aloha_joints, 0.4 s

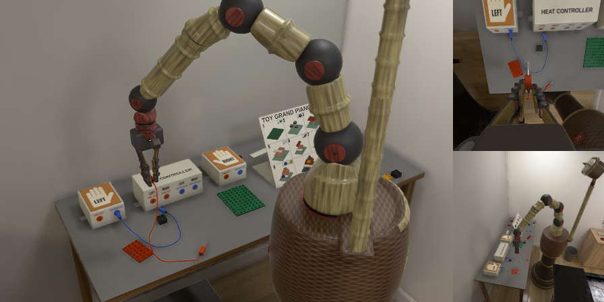R joints 11 18 32 88 1 41 39, 596 -103 287, -1 1 -100, -77 -64 0, 15. Torso joints 400. Base. Camera 137 1182 1207, 14 -84 -52, -99 -16 0
[0.185, 0.321, 0.567, 1.538, 0.009, 0.722, 0.688, 0.11, 0.400, 0.000, 0.000, 0.000]

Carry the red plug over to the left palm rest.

[0.161, 0.569, 0.552, 1.330, 0.014, 0.688, 0.700, 0.00, 0.400, 0.000, 0.000, 0.000]
